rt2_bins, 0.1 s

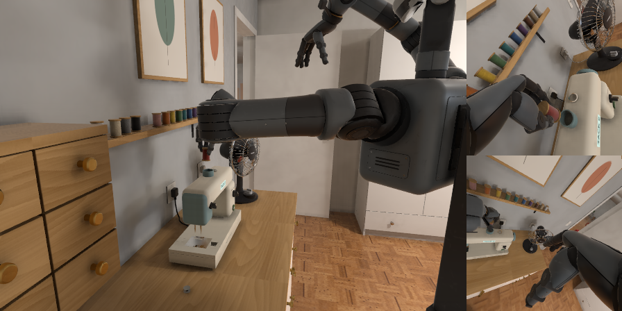R 438 -5 681, 0 0 -100, 100 0 0, 96, tips 17 -13 122, 29 106 124, 6 107 125, -18 107 121. L 669 294 366, 10 11 -99, -100 1 -10, 26, tips 16 -25 124, 25 -68 125, 6 -68 125, -14 -43 56. Camera -319 765 585, 84 -50 -22, -51 -86 -1

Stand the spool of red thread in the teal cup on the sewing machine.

0 128 128 128 128 128 128 0 128 128 128 128 128 128 128 128 128 128 128 128 130 128 123 121 137 128 226 128 128 128 128 128 128 128 128 128 128 128 128
